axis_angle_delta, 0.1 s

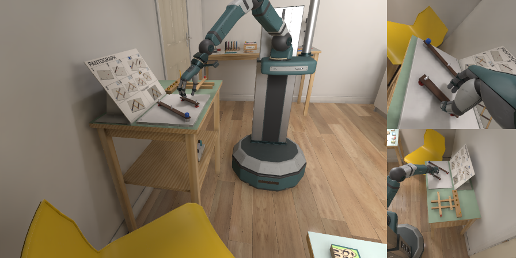R 562 -457 861, 0 -10 -100, 79 -61 6, 34, tips 15 22 124, 21 72 125, 4 71 126. Base. Camera 1514 -158 1174, -85 -26 -46, -26 96 -7

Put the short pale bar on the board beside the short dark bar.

position: 0.0 0.0 1.9; gripper: 3.4; thumb: 0.0 0.0 0.0; index: 0.0 0.0 0.0; middle: 0.0 0.0 0.0
base: 0.0 0.0 0.0
